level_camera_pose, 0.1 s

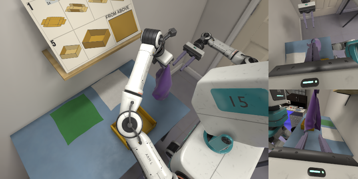R 294 767 674, -70 34 -63, -67 0 74, 48. L 159 603 536, 35 88 31, 66 0 -75, 2. Base. Camera 969, 2 84 54, 100 -2 0
R573692418430534437433500574048 L540651384535588531566500425002 B500500500

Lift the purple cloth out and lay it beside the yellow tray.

L540651384535588531566500425000
